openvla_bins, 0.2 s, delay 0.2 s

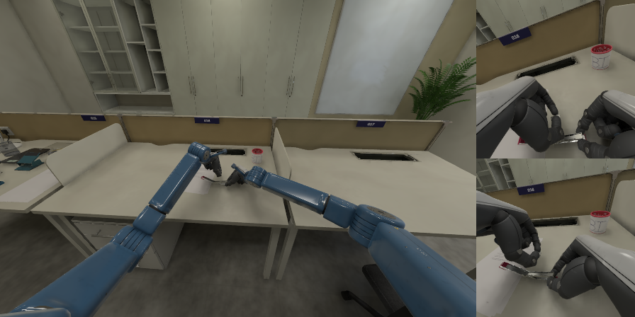R -60 144 962, -65 56 52, 21 -52 82, 0, tips 22 52 176, 23 76 178, 9 63 92, -14 60 82, -31 58 74. L -111 90 982, 28 79 55, 14 53 -83, 0, tips 24 -52 155, 26 -77 157, 9 -63 95, -14 -59 85, -31 -57 76. Camera 655, 0 -85 -53

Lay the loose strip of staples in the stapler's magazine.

128 128 128 128 128 128 0 128 128 128 128 128 128 128 128 128 128 128 128 128 128 128 125 135 123 128 137 133 0 128 128 128 128 128 128 128 128 127 128 128 128 128 128 127
